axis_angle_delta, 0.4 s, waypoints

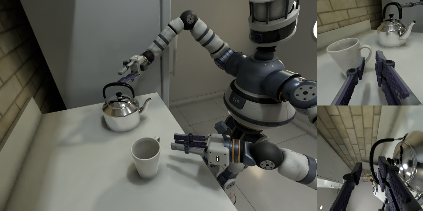R 575 -155 196, 69 72 -5, -5 -2 -100, 32. L 469 184 94, 73 -65 -21, -68 -72 -17, 22. Camera 634 496 483, -26 -78 -57, -94 33 -2

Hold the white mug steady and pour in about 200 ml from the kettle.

right position: 2.1 2.3 -0.5; rotation: -0.01 -0.05 -1.00 0.5
left position: 1.9 -1.7 -1.0; rotation: 0.08 0.06 -1.00 0.7
